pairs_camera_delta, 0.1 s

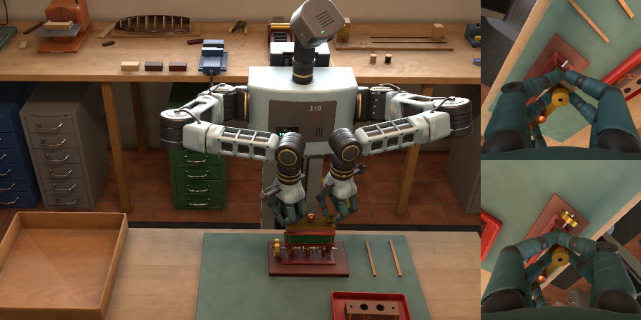R 121 155 1469, 0 81 58, -60 -46 65, 0, tips 18 -9 125, 19 1 122, -19 16 130, -19 -18 131. L 256 144 1485, 0 81 58, 61 47 -65, 2, tips 19 12 127, 19 -6 125, -19 -18 131, -19 18 130. Base. Camera 2026, 0 -81 -59

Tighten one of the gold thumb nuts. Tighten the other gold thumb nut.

R: position x=-4 y=-7 z=+9 rotation rx=+0.1 ry=+29.2 rz=+21.1 grip=+12 thumb thumb_x=+0 thumb_y=-10 thumb_z=+4 index index_x=+0 index_y=+14 index_z=+6 middle middle_x=+0 middle_y=-8 middle_z=-3 ring ring_x=+0 ring_y=+11 ring_z=-4 | L: position x=+4 y=+6 z=-9 rotation rx=-0.1 ry=+29.2 rz=+21.1 grip=-1 thumb thumb_x=+0 thumb_y=-6 thumb_z=-3 index index_x=+0 index_y=+7 index_z=-5 middle middle_x=+0 middle_y=+25 middle_z=-12 ring ring_x=+0 ring_y=-23 ring_z=-12 | base forward=+0 left=+0 turn_left=+0.0
